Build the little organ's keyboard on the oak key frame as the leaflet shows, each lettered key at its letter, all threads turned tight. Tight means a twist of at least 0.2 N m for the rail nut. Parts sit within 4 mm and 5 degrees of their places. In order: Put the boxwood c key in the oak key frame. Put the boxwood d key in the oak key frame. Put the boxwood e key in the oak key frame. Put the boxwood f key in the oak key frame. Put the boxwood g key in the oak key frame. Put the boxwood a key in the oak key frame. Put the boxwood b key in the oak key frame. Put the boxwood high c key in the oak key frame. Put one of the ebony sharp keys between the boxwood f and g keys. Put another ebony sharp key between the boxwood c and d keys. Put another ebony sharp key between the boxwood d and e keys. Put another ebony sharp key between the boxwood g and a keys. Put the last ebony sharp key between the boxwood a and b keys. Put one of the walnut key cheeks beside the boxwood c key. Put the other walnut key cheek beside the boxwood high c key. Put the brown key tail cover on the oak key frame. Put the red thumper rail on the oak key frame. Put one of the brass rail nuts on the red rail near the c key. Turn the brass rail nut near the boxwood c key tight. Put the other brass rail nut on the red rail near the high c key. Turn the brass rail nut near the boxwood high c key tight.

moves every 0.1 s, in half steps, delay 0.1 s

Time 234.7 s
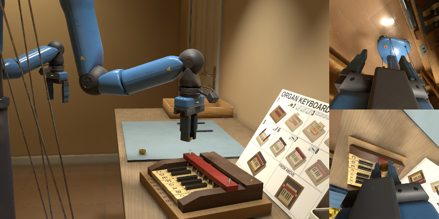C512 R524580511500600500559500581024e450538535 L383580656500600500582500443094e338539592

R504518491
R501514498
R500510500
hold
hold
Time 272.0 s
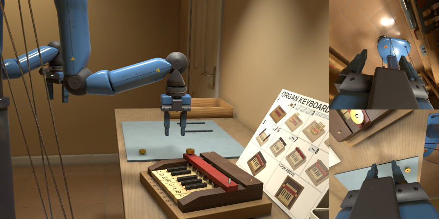C512 R513583541500600500402500482042e434540540 L383580656500600500582500443094e338539592

R475498568500416500500
R475498568502414501500
R475500568502414501500
R472500568502416501500
R472500568502416501500
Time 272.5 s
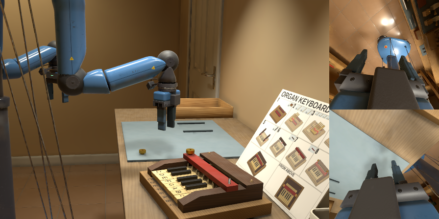C512 R505583562500600499454500411042e430540539 L383580656500600500582500443094e338539592

R470500569502416501500
R467500569502416501500
R467500569500416500500
R463500572500416500500
R460500572502416501500
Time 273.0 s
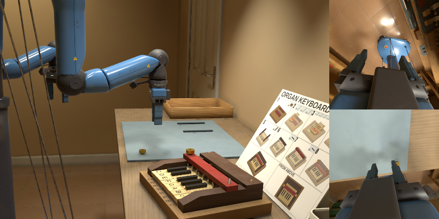C512 R497583579500600499526499403042e430540538 L383580656500600500582500443094e338539592

R456498571502416501500
R452498574502416501500
R450500570502422501500
R453500562502432501500
R463500547502452501500
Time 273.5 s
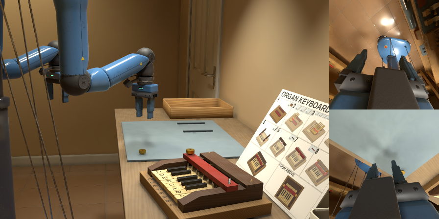C512 R484583599500600500588499452042e433540540 L383580656500600500582500443094e338539592

R473500532502470501500
R487500515500484500500
hold
hold
hold
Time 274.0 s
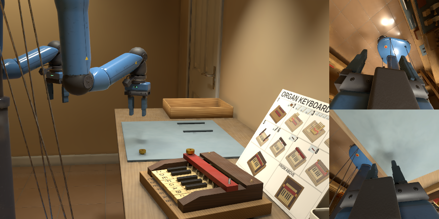C512 R478583607501600500597499477042e434540541 L383580656500600500582500443094e338539592

hold
B498498500
B493494500
B486487500
B479480500
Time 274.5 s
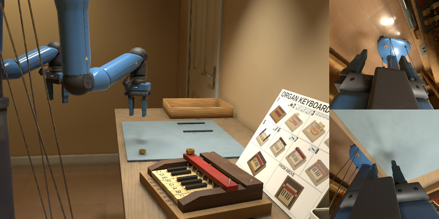C512 R478583605500600499597499477042e434540540 L383581655500600500582500443094e338539591

B474475500
R501498491 B470472499
B467470499
B466469500
B468470500
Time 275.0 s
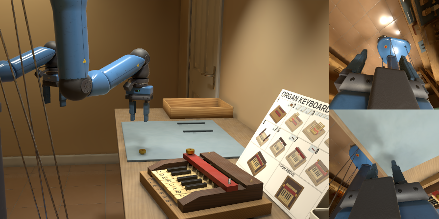C512 R481583582500600500597500477042e437540519 L386580631500600500582500442094e341539571

B471472500
B475476500
B480481500
B486487500
B493493500
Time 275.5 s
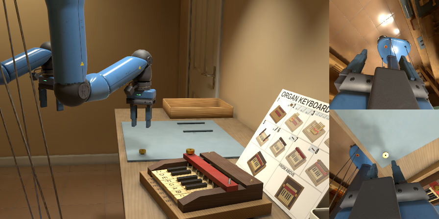C512 R484583562500600500597500477042e440540499 L389580612500600500582500442094e344539550

hold
hold
hold
hold
hold
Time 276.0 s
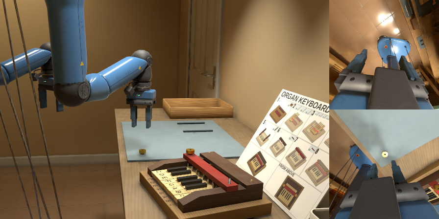C512 R484583562500600500597499477042e440540496 L389580612500600500582500442094e345539547

R505516493500500500495
R509534494
R507544497
R502546501
R499536502
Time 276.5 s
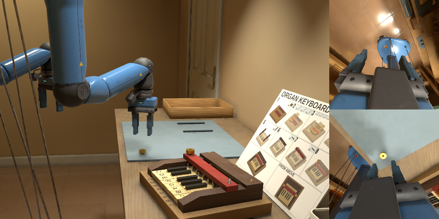C512 R485591561500600499597500477037e440540496 L389580611500600500582500442094e345539547

R500520500
hold
hold
hold
R500500500
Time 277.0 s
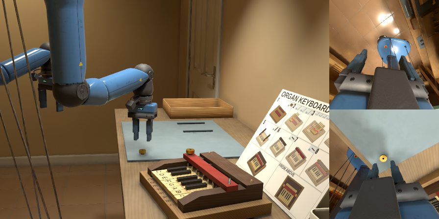C512 R485595561500600500597500477037e440540495 L389580611500600500582500442094e345539547

hold
hold
hold
hold
R499502502500512500500
R499506504500522500500
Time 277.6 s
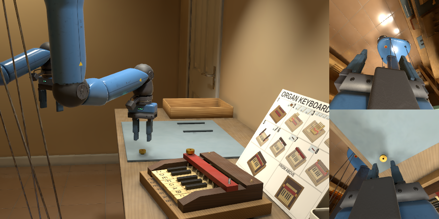C512 R485595561500600500597499477037e440540495 L389580611500600500582500442094e345539547

R501518506500522500500
R499532504500520500500
R499542502502512501500
R500546500
R500536500
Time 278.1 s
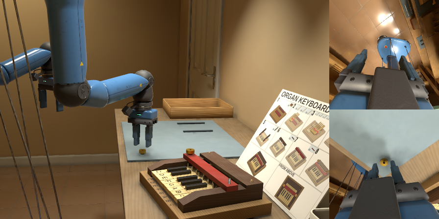C512 R485602562500600500592500460037e440540496 L389580611500600500582500442094e345539547

R500520500
R500508500
hold
hold
R500498500500500500463
hold
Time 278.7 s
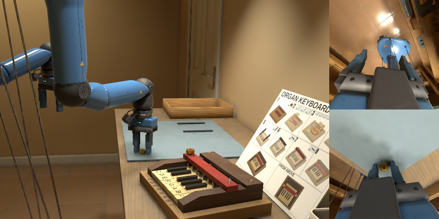C512 R485608562500600500592500460037e440540496 L389580611500600500582500442094e345539547

hold
R500500500
hold
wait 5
R499500502
hold
